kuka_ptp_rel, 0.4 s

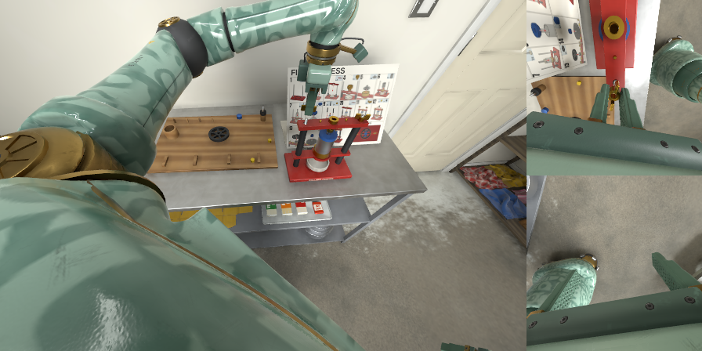R joints 21 68 -48 94 83 -72 43, 351 -449 722, 0 0 -100, 0 -100 0, 110. L joints 98 39 -80 86 134 -125 31, 540 227 1068, 0 0 -100, -87 -50 0, 17. Torso joints 332. Base. Head 40 55. Camera 124 46 1358, 44 37 -82, 64 -77 0

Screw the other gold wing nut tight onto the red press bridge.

L: PTP_REL {A1 -0.26, A2 0.00, A3 0.01, A4 0.22, A5 -0.31, A6 0.26, A7 0.03}
L: GRIP(6.8)
